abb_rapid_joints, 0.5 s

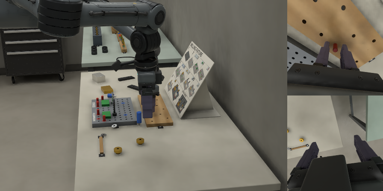R joints 75 67 -86 114 -84 -9 136, 401 -355 307, 0 0 -100, 0 -100 0, 94. L joints 45 38 -80 71 -58 -26 -33, 441 272 41, 0 0 -100, 57 -82 0, 30. Torso joints 675. Base. Camera 349 -1533 793, 3 93 -35, 100 -4 -2
T_ROB_R: MoveAbsJ [75.3,67.3,-85.9,113.7,-83.6,-9.0,135.7], vmax, fine, tool0;
T_ROB_R: g_MoveTo 94.0;
T_ROB_L: MoveAbsJ [44.7,37.7,-80.1,71.1,-58.4,-25.8,-32.7], vmax, fine, tool0;
T_ROB_L: g_MoveTo 30.3;
Set_torso [674.7];
Set_base [0.0,0.0,0.0];

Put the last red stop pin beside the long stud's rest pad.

T_ROB_L: g_MoveTo 0.3;
Set_base [0.1,0.0,0.0];
